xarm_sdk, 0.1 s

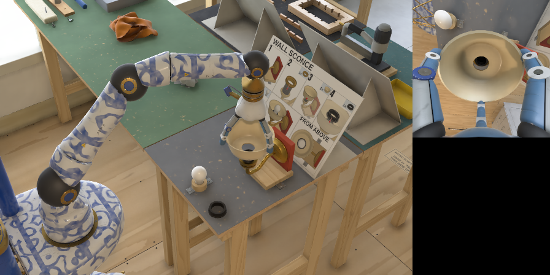R 591 -148 206, 0 0 -100, 94 -34 0, 141, tips 0 -80 147, 68 39 147, -66 38 147. Base. Camera -164 -1002 1266, 42 60 -69, 82 -58 0
arm.set_servo_cartesian([591.2, -147.6, 205.7, -179.8, -0.2, 70.2])
arm.set_gripper_position(840)
arm.move_thumb(0.0, -80.5, 146.8)
arm.move_index(67.6, 38.6, 146.8)
arm.move_middle(-66.4, 37.9, 147.1)
base.move(0.0, 0.0, 0.0)

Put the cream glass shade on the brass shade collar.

arm.set_servo_cartesian([592.2, -149.5, 194.6, -180.2, -0.1, 70.2])
arm.set_gripper_position(750)
arm.move_thumb(0.0, -61.6, 151.4)
arm.move_index(41.5, 22.8, 151.8)
arm.move_middle(-40.5, 23.7, 151.7)
